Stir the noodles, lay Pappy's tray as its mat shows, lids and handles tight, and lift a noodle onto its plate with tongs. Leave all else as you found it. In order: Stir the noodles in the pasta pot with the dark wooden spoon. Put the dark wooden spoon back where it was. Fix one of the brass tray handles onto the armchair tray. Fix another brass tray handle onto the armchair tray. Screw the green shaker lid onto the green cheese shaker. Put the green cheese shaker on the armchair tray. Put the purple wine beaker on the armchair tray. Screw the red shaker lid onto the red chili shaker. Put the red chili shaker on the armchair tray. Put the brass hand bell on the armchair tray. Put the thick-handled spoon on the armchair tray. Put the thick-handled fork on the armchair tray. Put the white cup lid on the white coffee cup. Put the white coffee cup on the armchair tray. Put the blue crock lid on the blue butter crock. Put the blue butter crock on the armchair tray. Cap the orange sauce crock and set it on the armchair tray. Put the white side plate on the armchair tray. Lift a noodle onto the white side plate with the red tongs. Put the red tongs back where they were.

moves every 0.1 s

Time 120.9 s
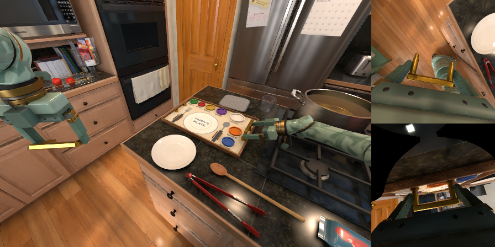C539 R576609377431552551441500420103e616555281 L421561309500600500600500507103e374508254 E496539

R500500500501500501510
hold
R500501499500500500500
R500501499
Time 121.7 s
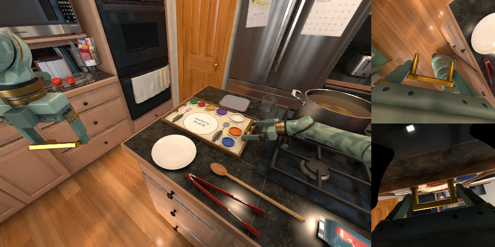C539 R576610377431551551441500420110e616556282 L421561309500600500600500507103e374508254 E496539

hold
R508494494
R515487489500499500500
R514475488501495497500
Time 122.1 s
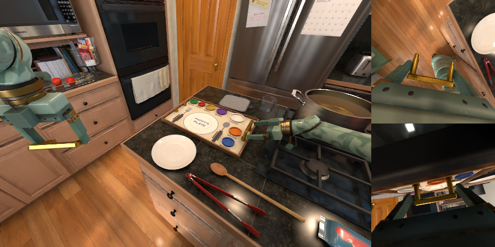C539 R580606375431551550441500419110e619554279 L421561309500600500600500507103e374508254 E496539

R508466492502491494500
R503457496503487492500
R501453497503485491500e499472507
R499452497503484490500
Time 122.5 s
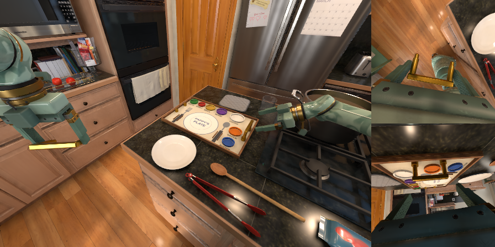C539 R582588373429558540458510410110e621544279 L421561309500600500600500507103e374508254 E496539

R499454496503484489500
R498461492503484489500
R497468489503484490500
R495475486503483490500
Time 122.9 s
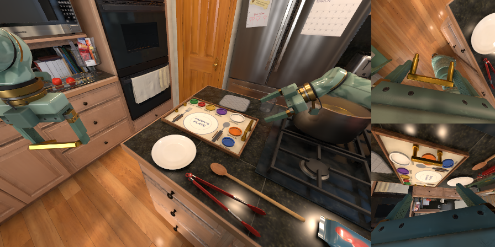C539 R581573369431567526482520404110e619535282 L421561309500600500600500507103e374508254 E496539

R494480484503483490500
R494485483504484490500
R494488481504484490500
R494491479503484490500
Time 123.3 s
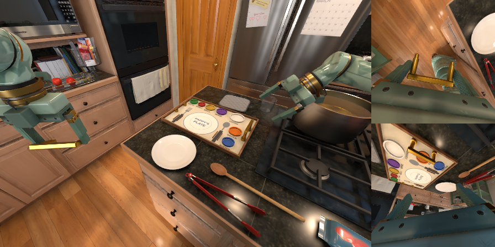C539 R578567362437576515509526404110e619529281 L421561309500600500600500507103e374508254 E496539

R493492479503484490500
R492494479503484490500
R492496478503484489500
R493497478503484489500
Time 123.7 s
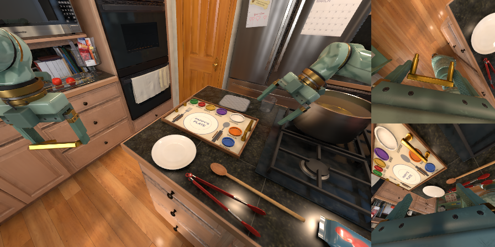C539 R575565353447585506534527410110e620525279 L421561309500600500600500507103e374508254 E496539

R493497477503484490500
R493497477503484490500
R493496478503484490500
R493496478503484490500e500487496
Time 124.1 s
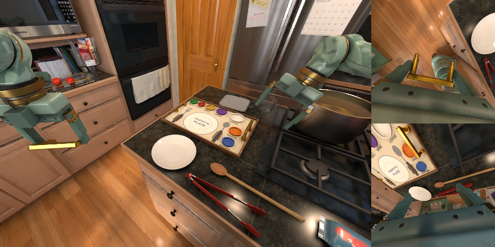C539 R572564344460592499558525422110e621522277 L421561309500600500600500507103e374508254 E496539

R493497478503484490500
R493497478503483490500
R493497478503483490500
R493496479503484490500
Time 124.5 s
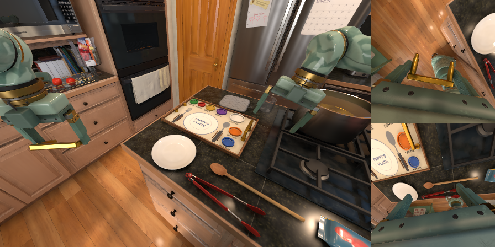C539 R569564335475597496578518440110e621518275 L421561310500600500600500507103e374508254 E496539

R494496479504484490500
R494496479504484489500
R494496479503485489500
R493496481503485490500
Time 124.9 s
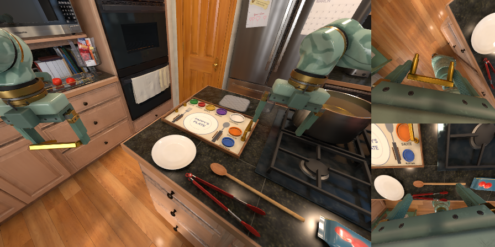C539 R567562327489599498590509458110e621514274 L421561310500600500600500507103e374508254 E496539

R494496483502486492500
R495497486502489494500
R497498490501493495500
hold
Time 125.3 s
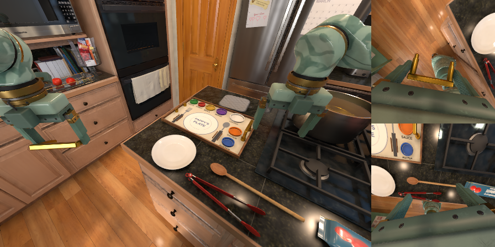C539 R565561321500600500596500473110e620511274 L421561310500600500600500507103e374509254 E496539

R500499498500499499500
hold
hold
hold
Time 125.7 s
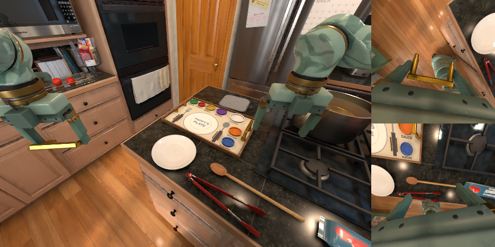C539 R565561321500600500596500474110e620511274 L421561310500600500600500507103e374508254 E496539

hold
B500501497
R500500500 B502504487
B506509470
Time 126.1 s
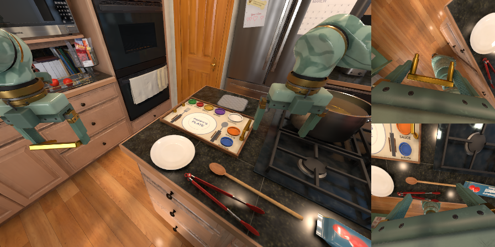C539 R565561321500600500596500474110e619511275 L421561310500600500600500507103e374509252 E496539

B509514454
B511518441
B513520434
B514521431
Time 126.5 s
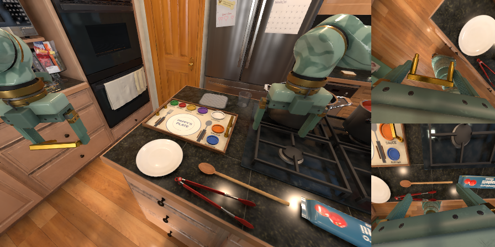C539 R565561321500600500596500474110e620511276 L421561310500600500600500507103e374509250 E496539

B513520434
B511518442
B508513456
B505508473
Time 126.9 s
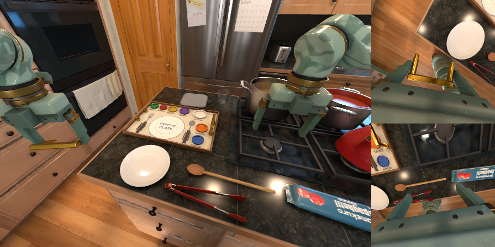C539 R565561321500600500596500474110e620511275 L421562310500600500600500507103e374508252 E496539

B502504487
B501505487
B502510473
B503517456
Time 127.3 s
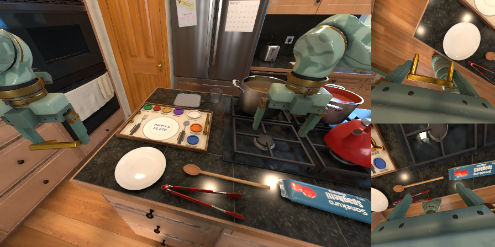C539 R565561321500600500596500474110e619511274 L421561310500600500600500507103e374509254 E495539

B504522442
B505524434
B506525430
B505524434
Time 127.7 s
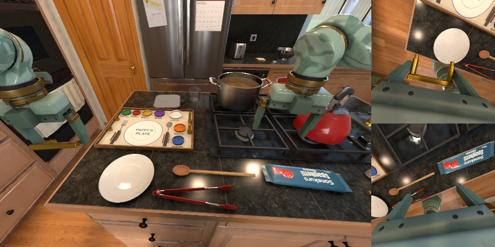C539 R565561321500600500596500474110e620511277 L421561310500600500600500507103e374508251 E496539

B504521442
B503517455
B502511470
B501505486
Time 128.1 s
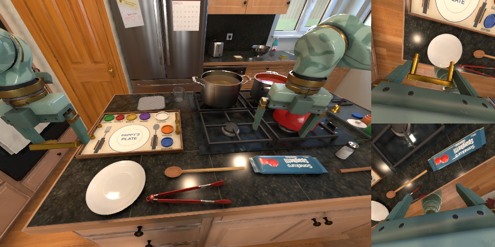C539 R565561321500600500596500474110e620511274 L421562310500600500600500507103e374508253 E496539

B500505488
B498510475
B497516457
B497521442
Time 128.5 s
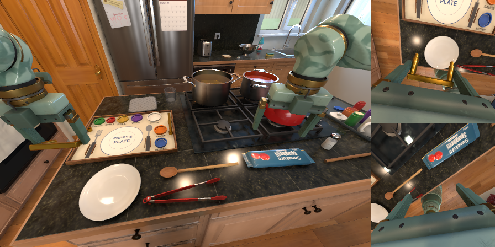C539 R565561321500600500596500474110e620511277 L421561310500600500600500507103e374508252 E496539

B497525434
B496527431
B496525435
B497521443
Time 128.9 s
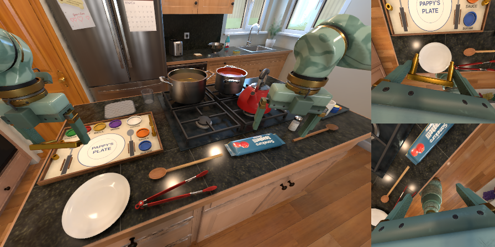C539 R565561321500600500596500474110e620511277 L421561310500600500600500507103e375508252 E496539

B498517455
B498511472
B499505487
B498504487
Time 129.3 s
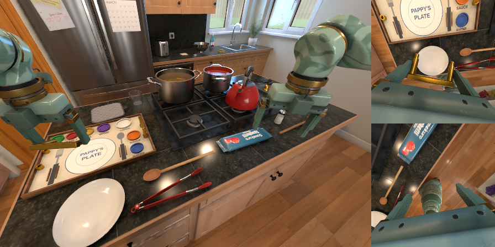C539 R565561321500600500596500474110e620511274 L421561310500600500600500507103e374508254 E496539

B495508473
B491514455
B489519442
B488522434
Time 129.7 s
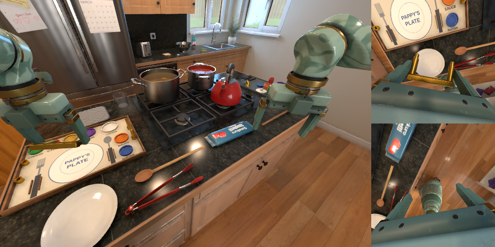C539 R565561321500600500596500474110e619511278 L421561310500600500600500507103e374508252 E496539

B488522431
B488521434
B490519442
B492515455
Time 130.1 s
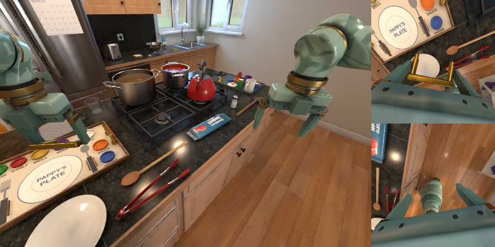C539 R565561321500600500596500474110e619511277 L421561310500600500600500507103e374508252 E495539

B495509472
hold
hold
hold
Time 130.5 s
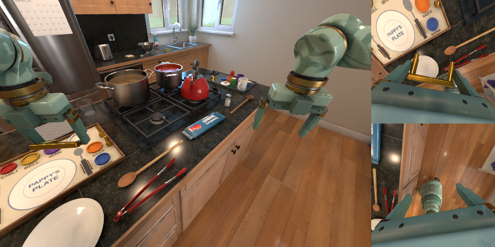C539 R565561321500600500596500474110e620511274 L421561310500600500600500507103e374508254 E496539

hold
hold
E504500
E521500
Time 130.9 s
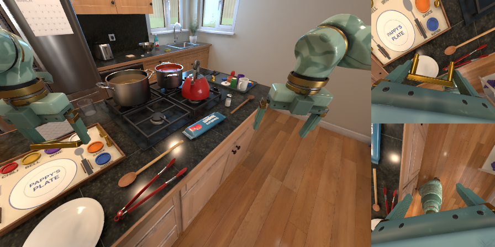C539 R566561320500600500596500473110e620511273 L422561310500600500600500506103e374508255 E496539

E552500
E586500
E613500
E622500
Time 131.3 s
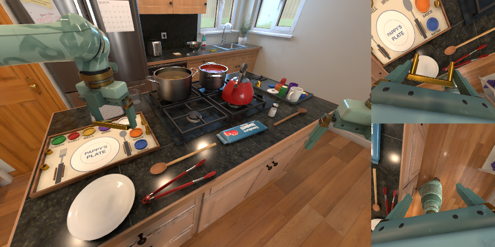C539 R594561292500600500581500442110e629511229 L455561332500600500596500471103e392508296 E516539

E613500
E586500
hold
hold
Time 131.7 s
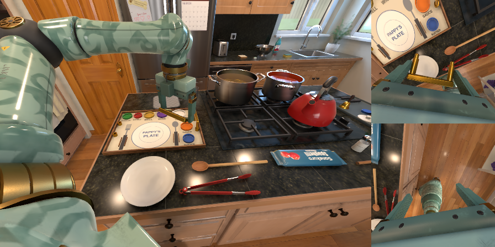C539 R611561257500600500557500418110e622511186 L493561340500600500581500441103e421508328 E535539

hold
hold
hold
hold
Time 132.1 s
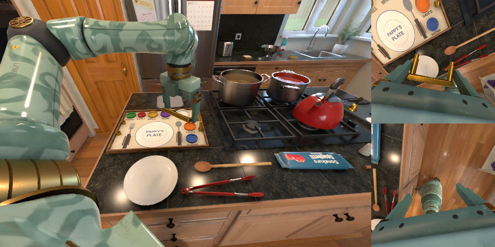C539 R611561254500600500555500416110e621511182 L496561341500600500579500439103e424508330 E537539

hold
L489505505498503503500
L476511512496506507500
L464517518494509511500
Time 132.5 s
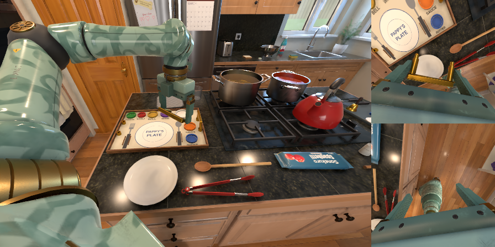C539 R611561254500600500555500416110e621511182 L490565344493600497576503435103e422510330 E537539

L457520522493511513500
L453522523492512515500
L453522524493512515500
L453522524493512515500
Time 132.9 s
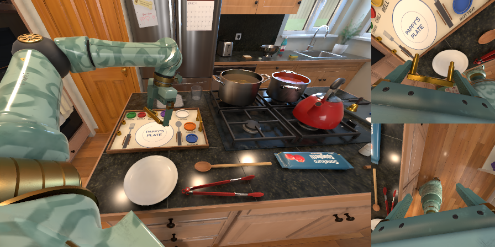C539 R611561254500600500555500416110e621511182 L471574354472595489562509422103e420516331 E537539

L452521525493512515500
L452521525492512515500
L453521525492512515500
L453520526493512515500
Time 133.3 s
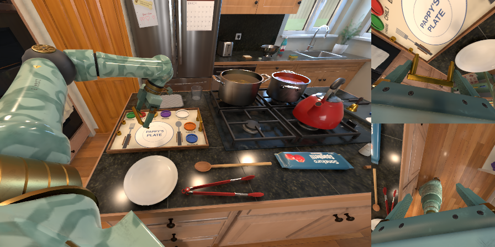C539 R611561254500600500555500416110e621511182 L451583365451586484546510412103e420521332 E537539

L453520526493512515500
L453520526493512515500
L452520526493513515500
L453519527493513515500
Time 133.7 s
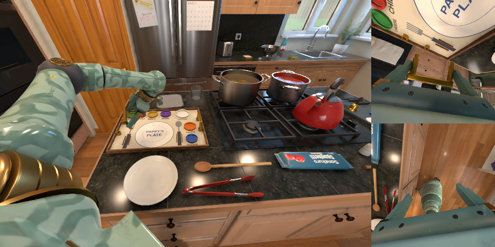C539 R611561254500600500555500416110e621511182 L432592376432572486528508404103e421528334 E537539

L454518527493513515500
L456518526493512514500
L460516524494511513500
L469512519496509510500
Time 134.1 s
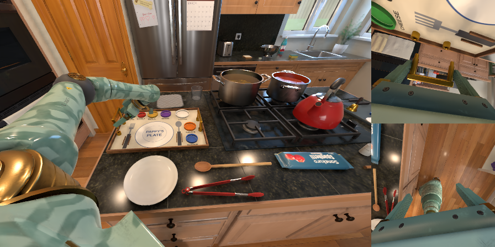C539 R611561254500600500555500416110e621511182 L415599386417556491512502401103e423537335 E537539

L479508513497507507500
L490504507
L497501502500502501500
L500499500
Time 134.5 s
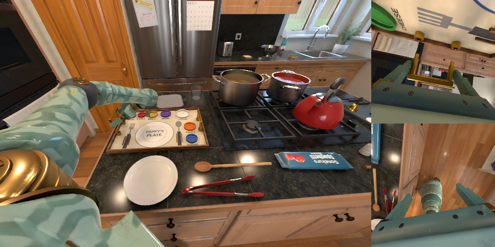C539 R611561254500600500555500416110e621511182 L411601389415552494507500400103e424541336 E537539

hold
hold
hold
L501500500
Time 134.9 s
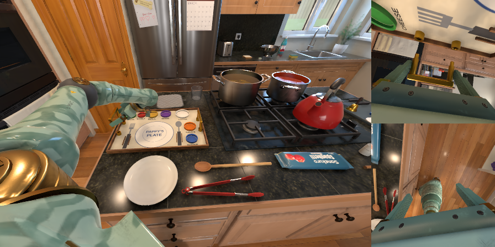C539 R611561254500600500555500416110e621511182 L411601389415552494507500400103e424540336 E537539

hold
L501499500
hold
hold
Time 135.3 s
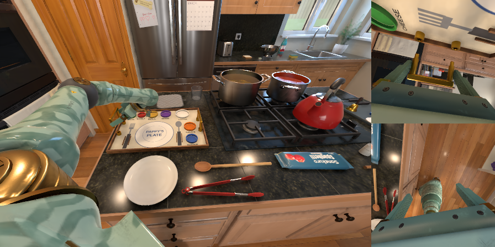C539 R611561254500600500555500416110e621511182 L411601389415552494507500400103e424540336 E537539

hold
hold
hold
hold
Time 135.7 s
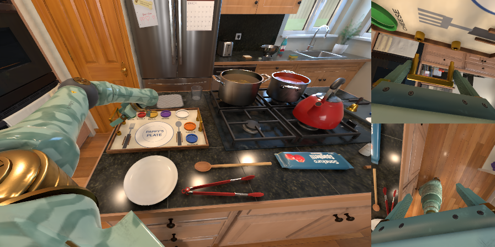C539 R611561254500600500555500416110e621511182 L411601389415552494507500400103e424540336 E537539

L503506500501501501500
L507512501501502501500
L507514502
L505512501501501500500
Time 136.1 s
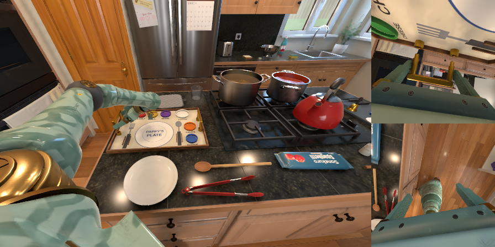C539 R611561254500600500555500416110e621511182 L413605390414551496505501400103e427543336 E537539

L503509500
L501508500
L500507500
L500507500
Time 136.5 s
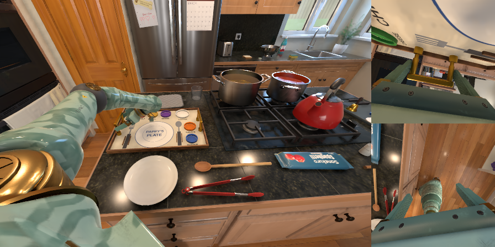C539 R611561254500600500555500416110e621511182 L414609390414551497505502400103e429545337 E537539

L500507499
L500507500
hold
hold
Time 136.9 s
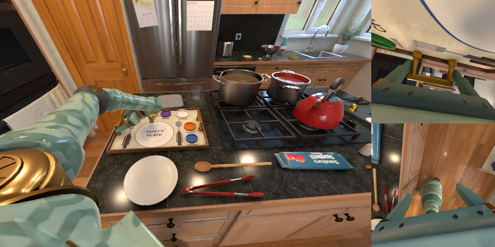C539 R611561254500600500555500416110e621511182 L414611390414551497505502400103e430546337 E537539

hold
L500502500
L500505500
L500507500
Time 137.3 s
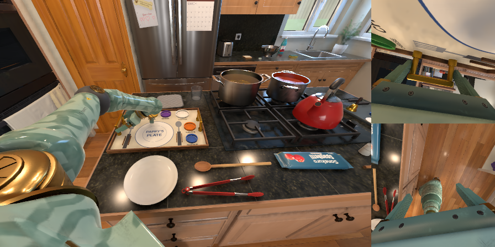C539 R611562254500600500555500416110e621511183 L414612390414550497505502400103e430547338 E537539

L500509500
L500511500
L500513500
L500513500
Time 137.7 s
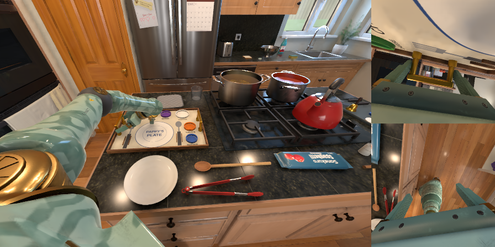C539 R611562254500600500555500416110e621511183 L414612391413549496505502400103e431548338 E537539

hold
hold
hold
L500507500
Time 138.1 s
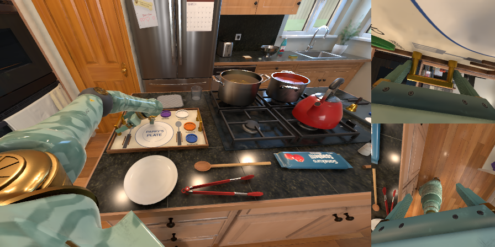C539 R611562254500600500555500416110e621511183 L414612391412548497505502400102e432548338 E537539

L500503500
L500499500
L500496500
L501495500
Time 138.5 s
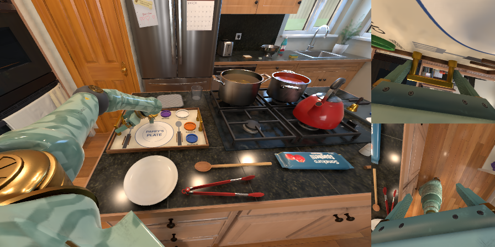C539 R611561254500600500555500416110e621511182 L414612390414551497505502400103e430546337 E537539

hold
hold
hold
L501499499
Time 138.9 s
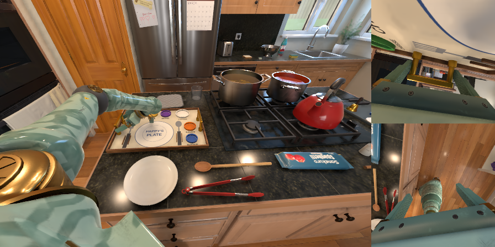C539 R611561254500600500555500416110e621511182 L414611390414551497505502400102e429546337 E537539

L501501499500500500510
hold
hold
hold
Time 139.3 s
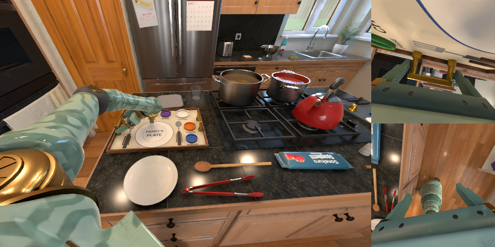C539 R611561254500600500555500416110e621511182 L414611390414551497505502400110e430546337 E537539

hold
hold
hold
hold
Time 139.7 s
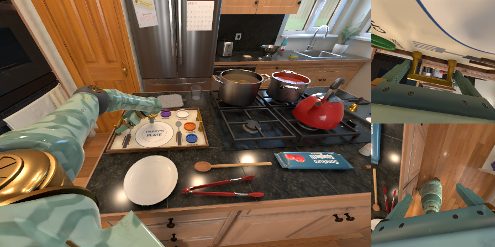C539 R611561254500600500555500416110e621511182 L414612390414551497505502400110e430546337 E537539

hold
hold
hold
hold
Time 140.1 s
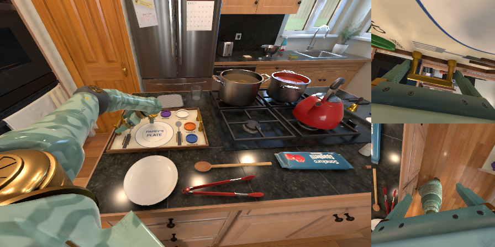C539 R611561254500600500555500416110e621511182 L414612390414551497505502400110e430547337 E537539

hold
hold
hold
hold
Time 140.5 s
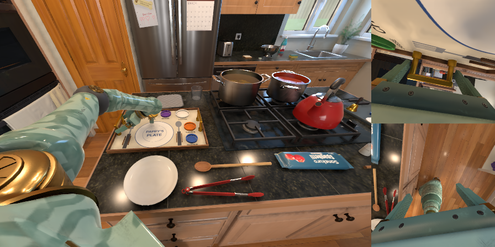C539 R611561254500600500555500416110e621511182 L414612390414551497505502400110e430547337 E537539

hold
hold
hold
hold
